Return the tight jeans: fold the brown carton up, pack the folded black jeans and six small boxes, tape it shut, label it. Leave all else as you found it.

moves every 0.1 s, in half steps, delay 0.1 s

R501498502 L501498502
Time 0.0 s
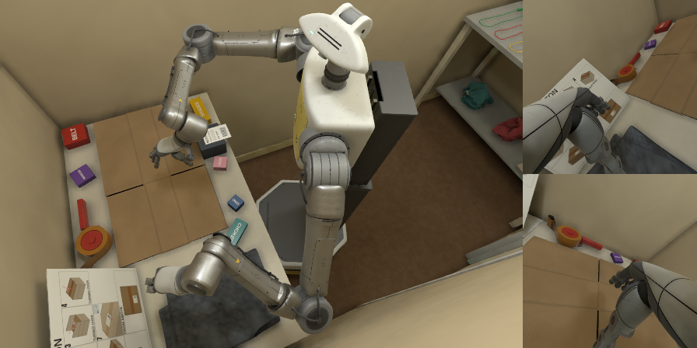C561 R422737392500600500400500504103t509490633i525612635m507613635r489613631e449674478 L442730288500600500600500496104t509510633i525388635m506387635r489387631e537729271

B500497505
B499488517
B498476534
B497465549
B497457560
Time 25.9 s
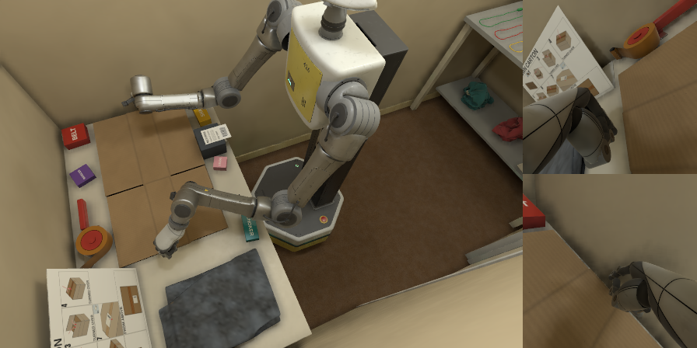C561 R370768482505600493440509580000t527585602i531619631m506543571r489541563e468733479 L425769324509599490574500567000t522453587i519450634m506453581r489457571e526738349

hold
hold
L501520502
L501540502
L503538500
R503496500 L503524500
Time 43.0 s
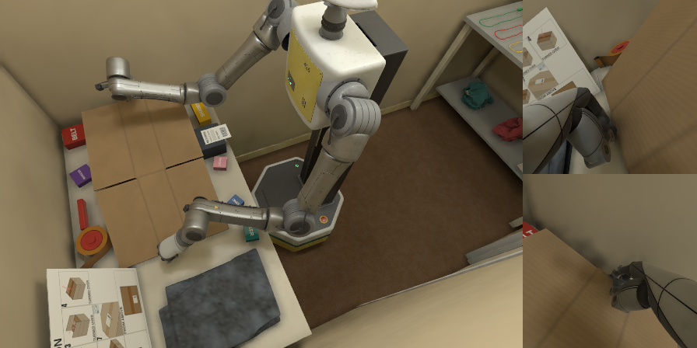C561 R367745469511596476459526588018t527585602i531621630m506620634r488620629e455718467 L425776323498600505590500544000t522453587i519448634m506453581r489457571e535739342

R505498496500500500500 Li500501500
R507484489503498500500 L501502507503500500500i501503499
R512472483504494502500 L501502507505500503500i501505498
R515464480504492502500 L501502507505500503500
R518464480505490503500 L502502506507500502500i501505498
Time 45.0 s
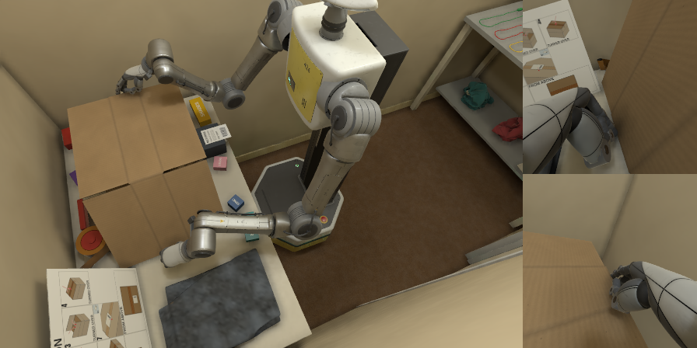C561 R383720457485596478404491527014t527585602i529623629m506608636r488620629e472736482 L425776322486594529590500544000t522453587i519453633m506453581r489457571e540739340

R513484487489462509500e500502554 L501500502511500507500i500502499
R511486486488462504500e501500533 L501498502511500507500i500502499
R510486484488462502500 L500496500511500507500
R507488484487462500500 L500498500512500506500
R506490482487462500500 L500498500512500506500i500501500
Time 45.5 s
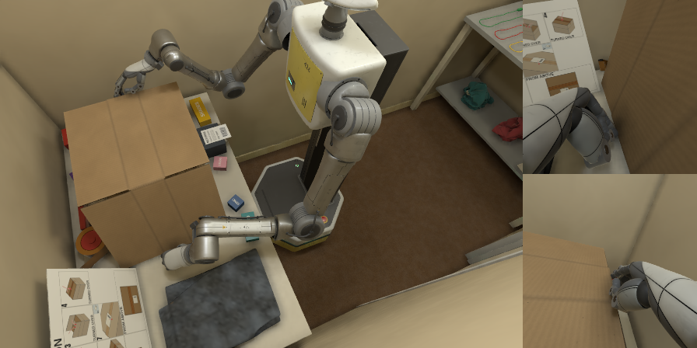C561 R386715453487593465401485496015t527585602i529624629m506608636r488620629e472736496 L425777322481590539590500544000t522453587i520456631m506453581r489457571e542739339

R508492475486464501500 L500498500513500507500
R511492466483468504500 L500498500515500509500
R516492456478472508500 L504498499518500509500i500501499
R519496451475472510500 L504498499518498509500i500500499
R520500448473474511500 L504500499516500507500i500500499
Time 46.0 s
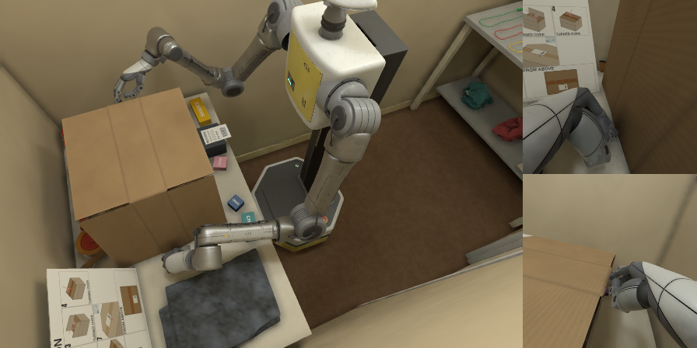C561 R388712444496586450407478469012t527585602i530620631m506608636r488620629e472737497 L425777323476583551590500544000t522453587i520455632m506453581r489457571e543739338

R517502445473474511500e522512498 L502500499513500507500
R514508445475476510500e517510515 L502498499i500501500
R514512447475476510500
R514514450475478510500 L503498503501500502500i500501500
R512512454479482509500e510506500 L501498502i500503499
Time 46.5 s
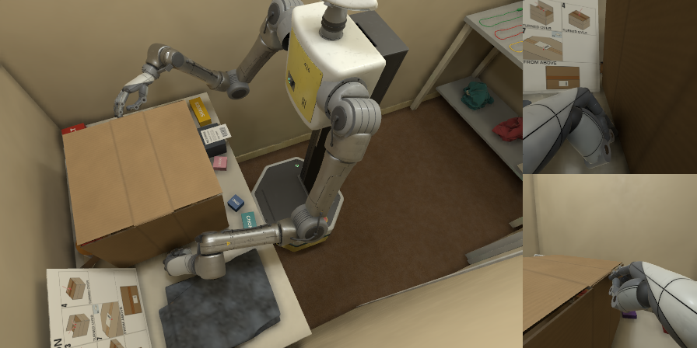C561 R392713429503572431420461456012t527585602i530619631m506608636r488620629e477740497 L425777322472577558590500544000t522453587i520454632m506453581r489457571e544739337

R509508472488490504500e502500509
Re498498504
Li499497501
Li499496502
R501498504 Li499495502
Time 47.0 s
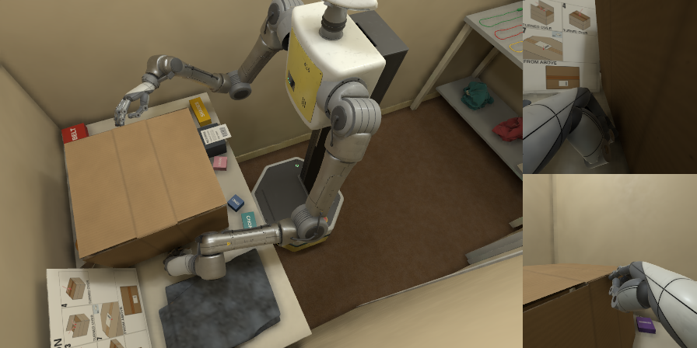C561 R394715422506566425425453453012t527585602i531619631m506608636r488620629e479741498 L425777322471576558590500544000t522453587i520456631m506453581r489457571e544739337

R494498521500498500500 L505492496i499495502
R486500540498498501500 L507486489i499497501
R482502548494498502500 L508480488500502503500i500498501
R483506539491496502500 L507474489502504509500i500498501
R486514524483492501500 L509468492507506518500
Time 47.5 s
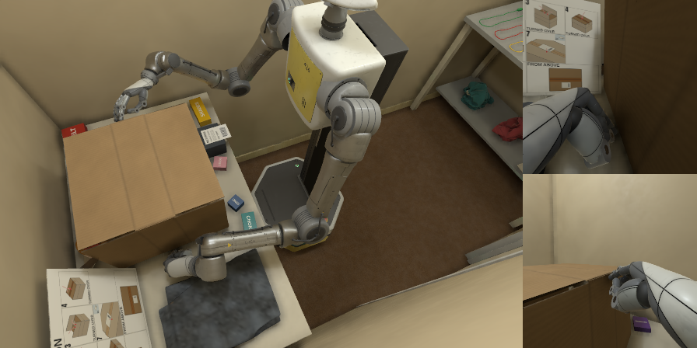C561 R391715428507564424426452453012t527585602i531619631m506608636r488620629e478740503 L426774321471576558590501543000t522453587i519449634m506453581r489457571e545738336

R491522508474488503500 L509464495510510528500
R493526501470486504500 L510460497512512534500
R492526499468484505500 L509458498512514534500
R492526499467484504500 L509458498511514535500
R490524498468486502500 L507458499511514535500
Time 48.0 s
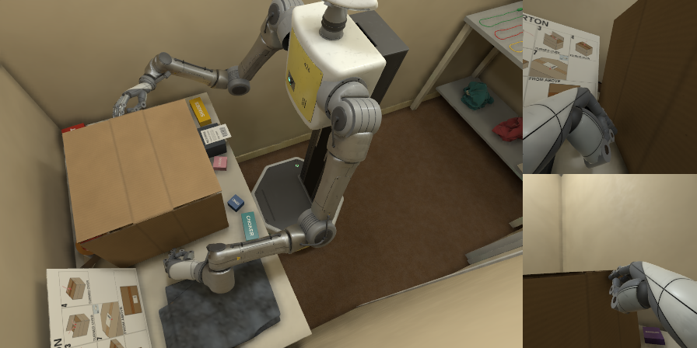C561 R388720431514546412433439458012t527585602i531619631m506608636r488620629e478740503 L427765320460563567591520536000t522453587i519449634m506453581r489457571e550738333

R495518497474488503500 L507458499513514536500
R496512495480490504500 L504456499513514536500
R498512494481492502500 L504456499512514534500
R498510494483492501500 L503456500512514534500
R498510494484492503500e477486488 L503456500512514534500
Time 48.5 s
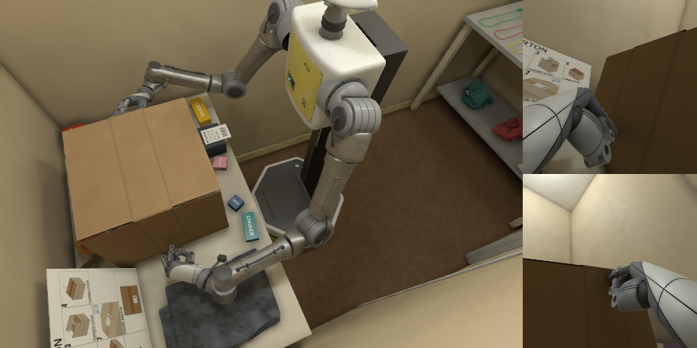C561 R387725429523524406439428467012t527585602i531619631m506608636r488620629e475738497 L428753320452541578585545528000t522453587i519449634m506453581r489457571e546737333

R498510494484492503500e472482497 L503458500512514534500
R499512496483492501500e469480494 L500458500512514534500
R499512496484490503500e466478484 L500456500512514534500
R498510494484490503500e463474476 L501456502512514534500
R497510493484492503500e460470476 L501458502512514534500
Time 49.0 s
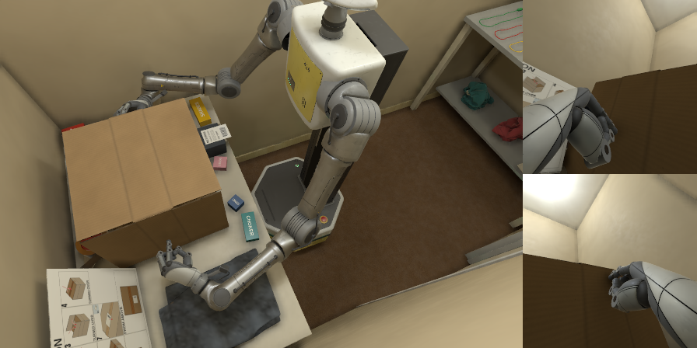C561 R386727428529510405443422474012t527585602i531619631m506609636r488620629e468734494 L428741319453517586570567525000t522453587i519449634m506453581r489457571e535734333

R497510493483492501500 L500456500511514535500
R499510493484492503500 L501458502510514531500
R500504497491494502500 L500472503505510519500
hold
R504496502
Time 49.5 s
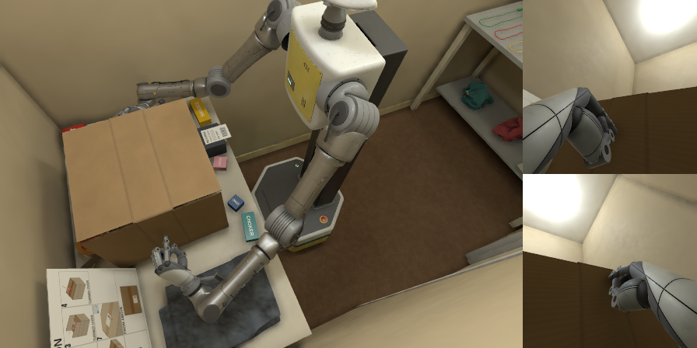C561 R385730426535497407446418482012t527585602i531619631m506609636r488620629e460727489 L428730319460497592552582525000t522453587i519449634m506453581r489457571e522726330

hold
L504498502
hold
L503498503
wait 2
L504498502
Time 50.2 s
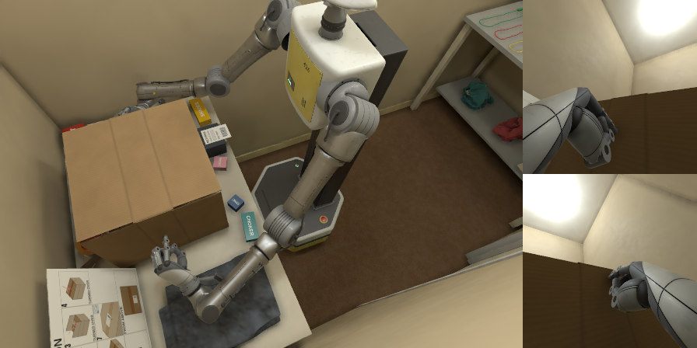C561 R385730426536497407446418482012t527585602i531619631m506609636r488620629e460727489 L428730320461497592552582524000t522453587i519449634m506453581r489457571e521725330

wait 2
Lt500499502i499496501
Lt498501519i499481505m500499512r500501505
Lt493519541i498461505m499490533r499497528
Lt489543544i502447501m499459550r498476552
Lt489554526i505456497m500444541r497438552
Lt493538507i504475496m500453520r499438531
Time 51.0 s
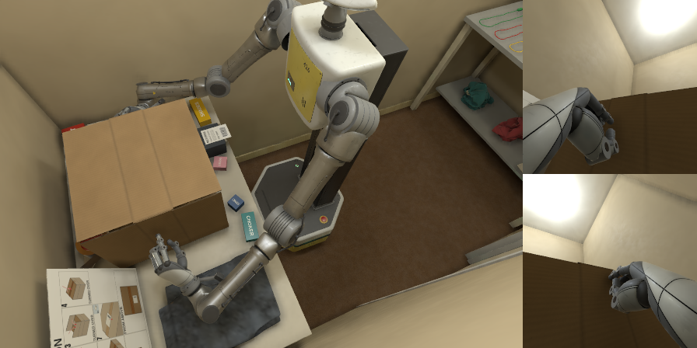C561 R385730426536497407446418482012t527585602i531619631m506609636r488620629e460727489 L428730320461497592552582524025t516469627i518413639m505442616r488455601e522725330

Lt497518498i505491497m501474502r502455507
Lt499507498i503497499m501486499r502481498
hold
hold
Lr500499500
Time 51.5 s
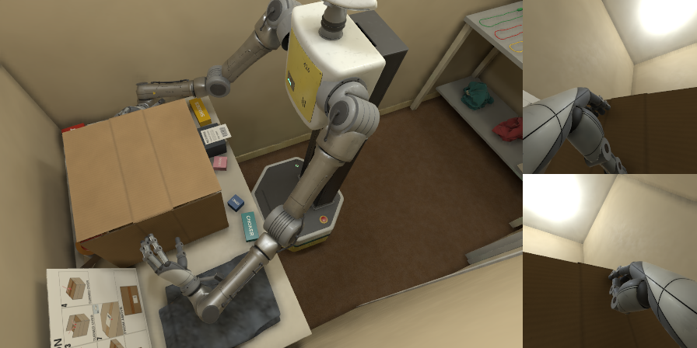C561 R385730426536497407446418482012t527585602i531619631m506609636r488620629e460727489 L428730320461497592552582524104t509509633i525388635m506389635r489387631e522725330

hold
Rt500498502
Rt496484517i498498501
Rt489451533i496496503m500502500r500498501
Rt485423529i494495503m500503499r501496501
Rt486424514i496495503m500504499r501494502
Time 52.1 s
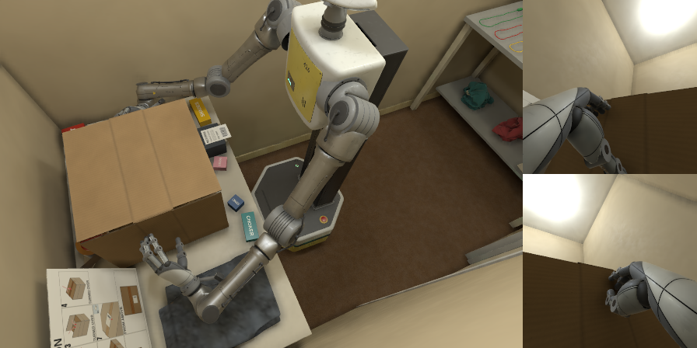C561 R385730426536497407446418482040t520556628i528617633m506609636r488619630e460727489 L428730320461497592552582524104t509510633i525388635m506388635r489386631e522725330

Rt492448499
Rt496472495
Rt498485496
Rt499490497
R501498502500498500500t501507501i500499500m500497500r500496500 L502496506t501493501i500506501m500504500r500504500
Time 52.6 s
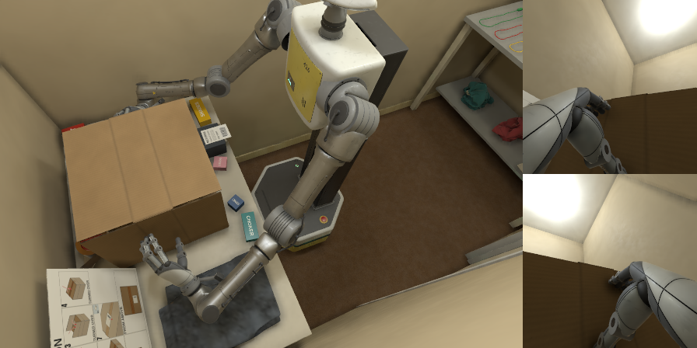C561 R385730426536497407446418481103t508486632i525611635m506613635r489613632e459727489 L428730320461497592552582524104t509510633i525388635m506388635r489386631e522725330

R498498504500496500500t502515503i500495500m500493500r500493500 L503496510t502489501i500509500m500508500r500507500
R498496504500496500500t502516502i500493500m500490500r500490500 L503498513500498500500t502488501i500511500m500510500r500510500
Rt502512501i500495499m500489500r500490500 L503498513t501495500i500509500m500511500r500511500
R501496502t501504500m500495500r500496500 L506496513501498502500t501495500i500504500m500505500r500506500
Rt501504500i500495499m500495500r500496500 L506496513i500503500m500505500r500505500
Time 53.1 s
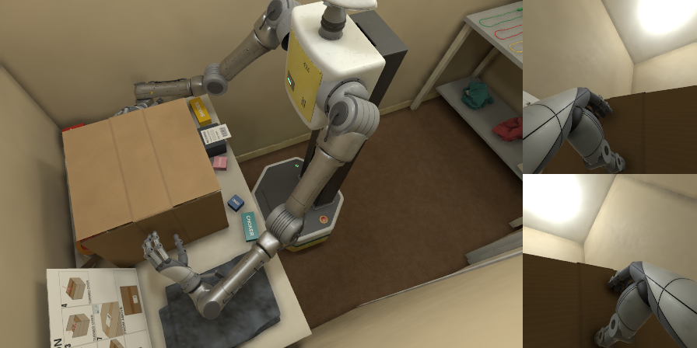C561 R384730426538497408446418480082t511503634i525601636m506601635r489602631e457725489 L429730322460498592551582525081t511498634i525401635m506400635r489399631e523728332

Ri500497499m500496500r500496500 L504498515500498500500t500491500i500504500m500501500r500503500
Ri500497500 L503498513t500499500i500501500m500501500r500502500
Rt501516500i500493501m500495500 L503498510500498500500m500501500r500501500
Rt500501500i500499500m500499500
Rt500497500 Lt500501500
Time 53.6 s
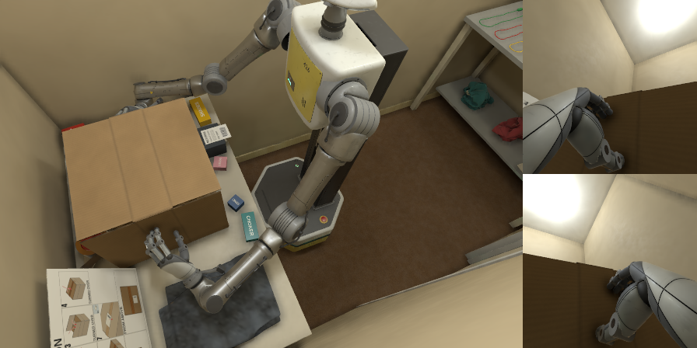C561 R384730427538497408446418480067t512511634i525595636m506596635r489597631e456724489 L429730325459497591551582526075t511494634i525403635m506402635r489402631e526731335

Rt499491499i500503499
Rt499493500
Rt500498500
Rt500501500
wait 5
R506496501
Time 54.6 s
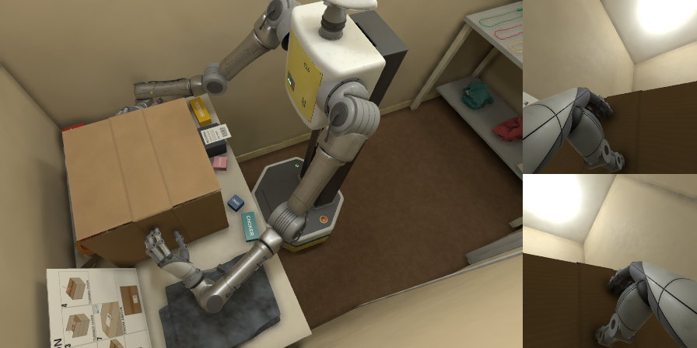C561 R384730427538497408446418480075t511505634i525597635m506596635r489597631e457725489 L429730325459497591551582526075t511495634i525403635m506403635r489402631e526731336

hold
Rm501501501
hold
hold
R506496498 L499496511
R506494495 L495494519
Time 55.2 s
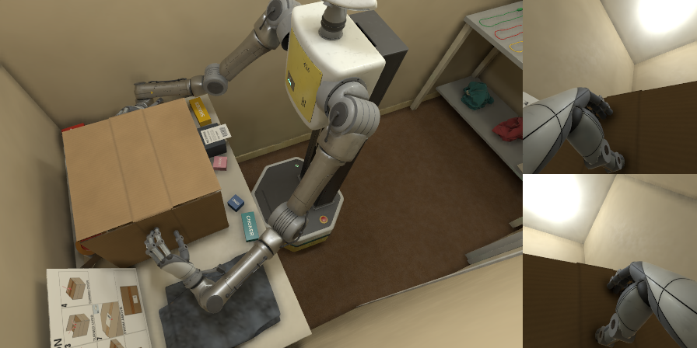C561 R384730427538497407446418480075t511505634i525597635m507597636r489597631e457725489 L429730324459497591551582526076t511495634i525403635m506403635r489402631e526731336

R504478492 L492478519
R503458487 L490460519
R504442486 L491442515
R507434487m500502500 L493432513i500501500
R508428488t500503501 L496428514t501491501i500504500m500502500
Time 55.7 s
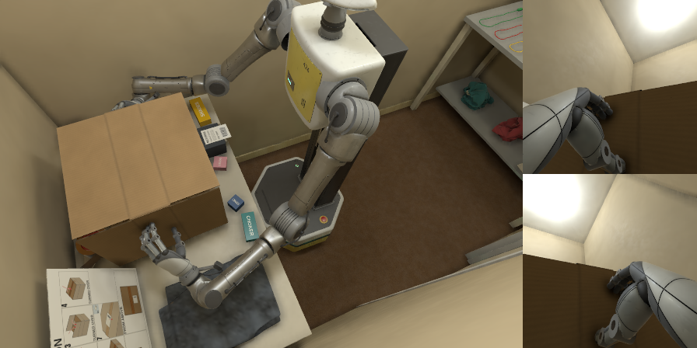C561 R383721427538499408446418479077t511503633i525597635m507596635r489597631e459727490 L428721326459499591552582524080t510500633i525403635m506403635r489402631e527732336

R507428487497500497500 L496428514507498499500t501486501i500506500m500503500
R509436485501500489500 L498432510510498490500t501483501i500507501m500504501
R513444481504500479500t501504500 L499440508512498483500t501483500i500504500
R518452480507502474500t501504501e526522513 L502452506516498479500t501488500i500502500m500501500e529508492
R518462478509502472500e524520517 L504462505518498478500t500491500i500499500
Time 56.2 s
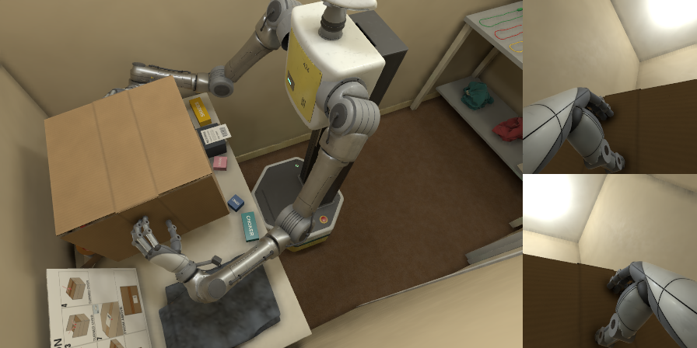C561 R383705426538499408439425475076t511504634i525597635m506597635r489597631e463730492 L428705324459500591560575527071t511494634i525409636m506406635r489402631e532733335

R518472475507502474500 L504472502517498476500t500496500i500497500m500499500
R519480472506502472500t501505500 L502480499515498475500t500498500i500497500
R517484471506502472500 L503484497515496475500t500499501i500497500
R520486471509502472500 L503484497515496475500t500499501
R520484471509504472500t501505501 L503484497514496476500i500498500m500498500
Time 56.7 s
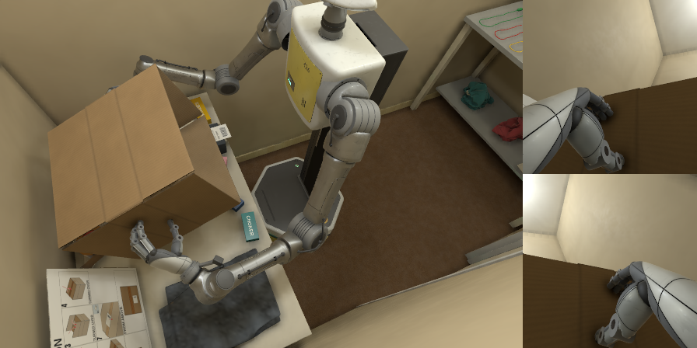C561 R385699422538499407422445469077t511504634i525597635m506598635r489597631e467734498 L430700320459499591576555534074t511496633i525406636m506405635r489402631e541732328

R520486471509504472500 L504486499514496476500t500496500
R519486472509502472500t501505501 L504486499515496475500
R520486471509504472500 L503486497515496475500t501495501i500499500
R520488471509504472500t501505500m500499501 L503486497515496475500i500499500
R520492471509504472500 L504490499514496473500t501495501i500499500
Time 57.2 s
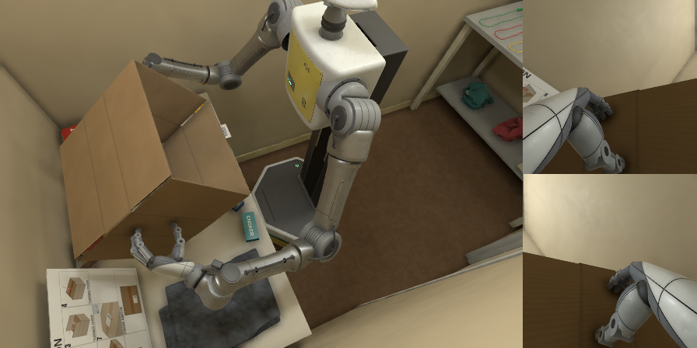C561 R388696417537500407411470465076t511505634i525597635m506598635r489597632e469734505 L431697316460500592587531538079t510499633i525404636m506403635r489402631e549728319

R520496474509504472500 L504496499513496474500t501492501
R521502472509504472500m501497500 L506500498513496474500t502490501
R521504472510504474500 L506502498513496474500t502489501m501499501
R521504472511502473500m500496500 L504504499513496474500t502488501
R521506472510502471500t500502500 L504506499511494473500t502488501
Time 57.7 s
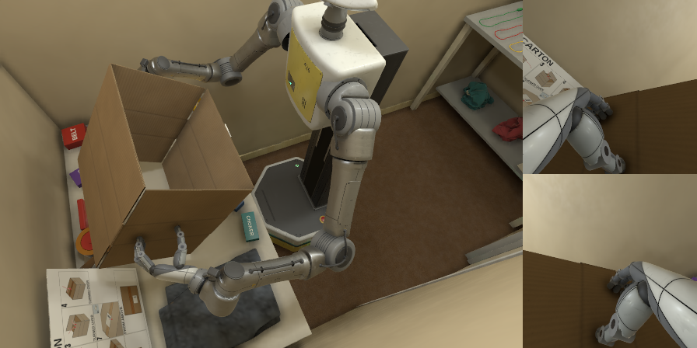C561 R391697413536501407407496464074t511507634i525597635m507598635r489597632e469733510 L434697311461500592592504539079t511499633i525404636m506403635r489402631e556720310

R521510472510504471500 L506508501511494473500t502488501
R523512474511504473500m500497500 L508512501513496471500
R523514474510502474500m500497500 L507514499513496471500
R521514472510502474500t500503501 L506516501511496473500
R521516475511504473500 L507516502509496472500t501494500m499501499
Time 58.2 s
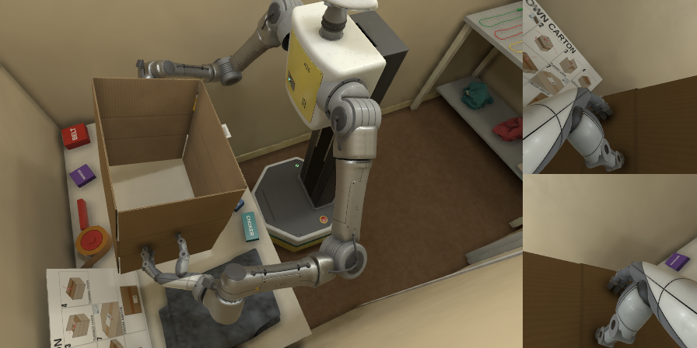C561 R394701409536501407409523465075t511506633i525597635m506597635r489597632e468733510 L437701307461500592590477538073t512492634i525404636m507402636r489402631e561713304

R519518476511504473500t500503501 L504520505510496471500t501495500e511468478
R516522479511504473500 L501522507510494471500t501497500
R513526481511502473500 L499526511510496471500t500499500
R512530483513502474500m500499500 L499528511509496472500t500501501
R512532483511504478500 L497530513505496478500t500502501
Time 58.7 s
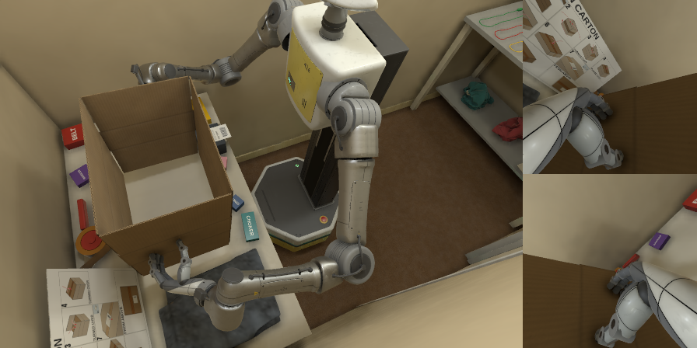C561 R396707407536501407418548469075t511504634i525597635m507595635r489597632e467732509 L438707304461500592581452534069t512489634i525404636m506404635r489402631e562706299

R511532486509504485500 L499532514505496483500t499503501
R511532486505504491500m500501500 L497530515501496489500t500503501
R510532487t501505501 L495530517t500502500
R510532490 L495530517
R508530488 L495530517
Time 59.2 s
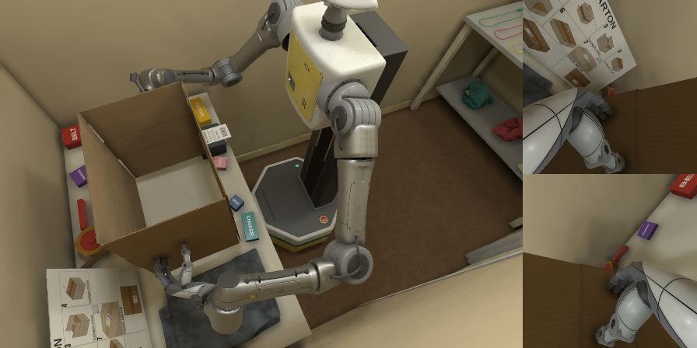C561 R397716406536501407423557471074t511506634i525597635m507597635r489597632e468733508 L438716304462500592576443532078t511498634i525404636m506404635r489402631e561705299

R508530488 L495530517
R511530488t500502500 L497530515t501494501
R511530488503502500500t500501500 L497530515t501493501
R508528488 L495528517t501492501
R508518488 L495518517t501491501
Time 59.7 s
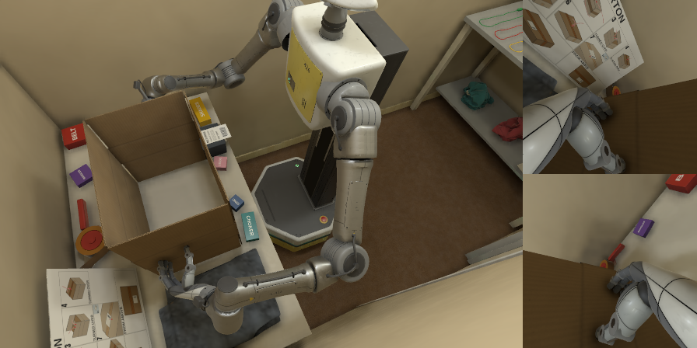C561 R397724406536501407423557471073t512508634i525597635m507597635r489597631e471735508 L439725304462500592576443531079t511499634i525404636m506404635r489402631e560709301

Rt500499500m500498500 Lt501491501
Lt502490501
hold
Lt502490501
R508498491t500499500 L496498514t502490501
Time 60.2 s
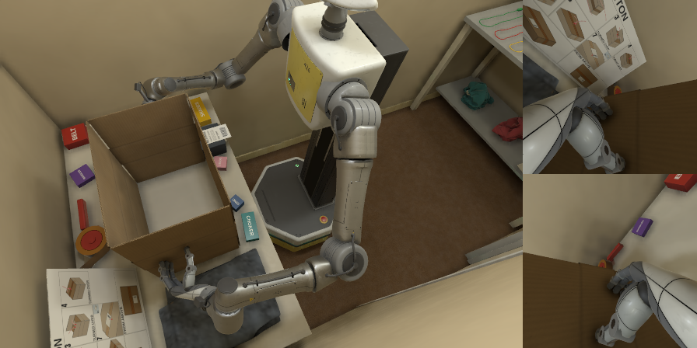C561 R397726406536501407423557471074t511506634i525597635m507596635r489597632e472735508 L439726304462500592576443531077t511497634i525404636m506404635r489402631e560710302

R503496500m499500501 L500498503t502490501
R499496514m499501501 L504496489
R493494526 L510496477t501495500
R490496532m500501500 L513496474t499504500
R494498521 L509496485t499507500
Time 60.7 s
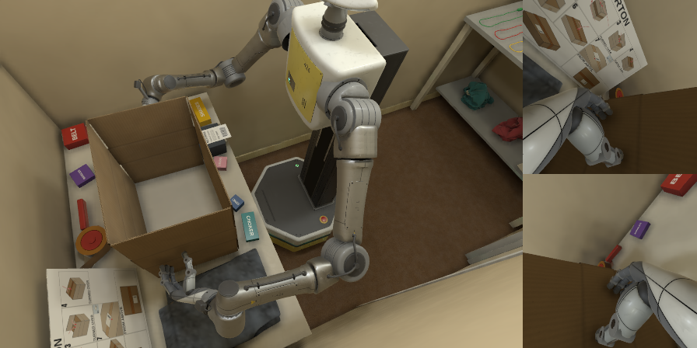C561 R396725410535502406423557472075t511505634i525597635m506596636r489597632e472735510 L440726300460501592575443533067t512487635i525404636m506404635r489402631e561709301

R498498510 Lt499507500
Lt499504499
hold
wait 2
R501500504
R499500506 L501494504
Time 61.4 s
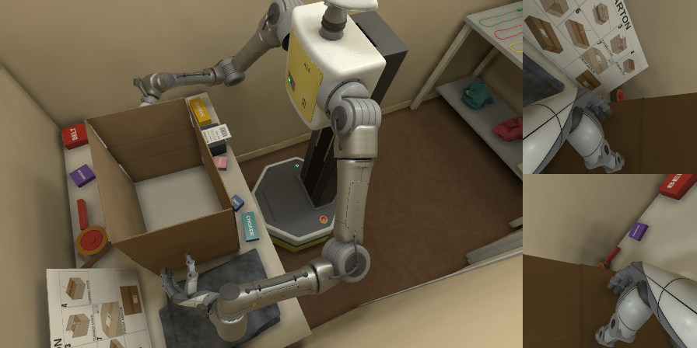C561 R395725411535502406423557472075t511505634i525597635m506597636r489597632e471734511 L440726299460501591575443534075t511495634i525404636m506404635r489402631e561709301

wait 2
R501498502 L501498502
hold
Lt500501500i500497499m500499500
Lt498512500i500485496m500491499r500497500
Lt496527494i500472489m500478494r500486496
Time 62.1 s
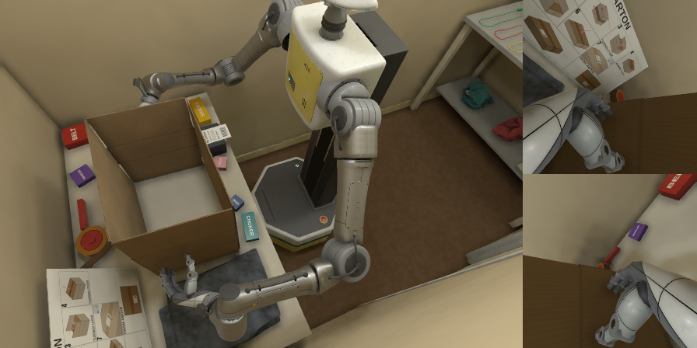C561 R395725411535502406423557472075t511505634i525597635m506597636r489597632e471734511 L440726299460501591575443534075t511495634i525403635m506404635r489402631e561709301

Lt496535487i500465483m500463483r500472490
Lt497531483i500471482m500465481r500465483
Li500481486m500479486r500469481
Lm500489492r500482487
Lt500504496r500492493
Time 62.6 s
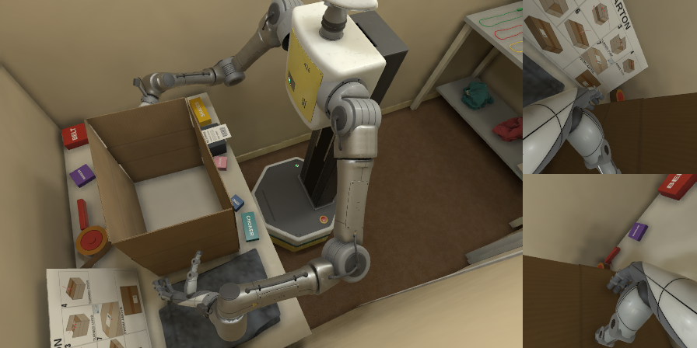C561 R395725411535502406423557472075t511505634i525597635m506597636r489597632e471734511 L440726299460501591575443534104t506536619i525361615m506361616r489365615e561709301

hold
Lt500501498r500499499
hold
Rt500503501i500503500
Rt504525502i501513498m500511500r500504500
Rt510557496i502537487m500534497r498521497
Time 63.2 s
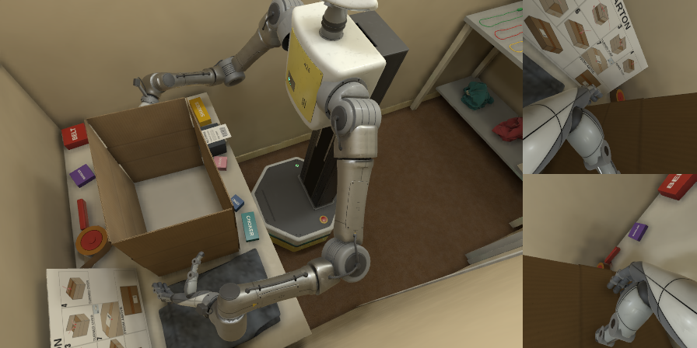C561 R395725411535502406423557472075t511507634i525599635m506597636r489597632e471734511 L440726299460501591575443534104t506539615i525358612m506357613r489357608e561709301

Rt515580478i503548475m499556484r496534492
Rt515574466i503539475m499548481r493550477
Rt510545472i502521483m499528483r494537478
Rt504518485i501509491m499511490
Rt501505495m500508492r499507493
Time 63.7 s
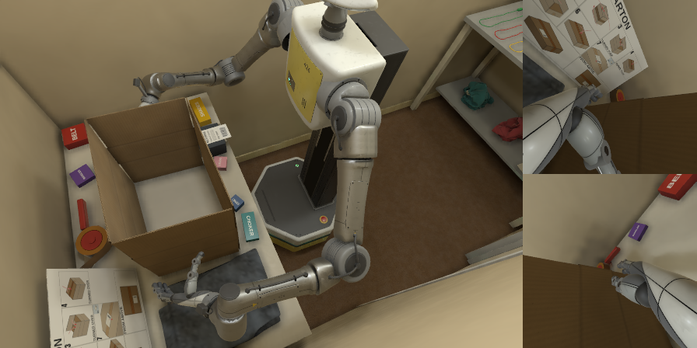C561 R395725411535502406423557472039t529599606i529652607m505659617r482652610e471734511 L440726299460501591575443534104t506539615i525358612m506357613r489357608e561709301

Rt501504496m500506494
R501498502
R500498497 L506498501500498500500 B499501497
R498498491500498500500 L507498497 B498503494
R497498487500496500500 L512496493500496500500 B497505491
